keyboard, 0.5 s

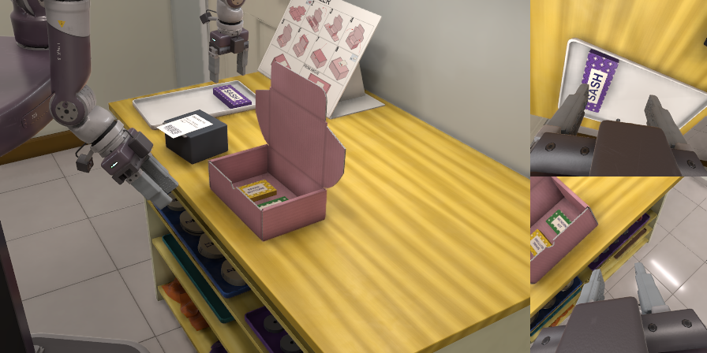R -184 599 961, 65 76 -6, -9 0 -100, 44. L -105 622 1609, -8 99 9, -78 0 -62, 80. Base. Camera 737, 0 51 86, 100 1 0

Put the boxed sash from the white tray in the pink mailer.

L> d10 f45 w57 e10
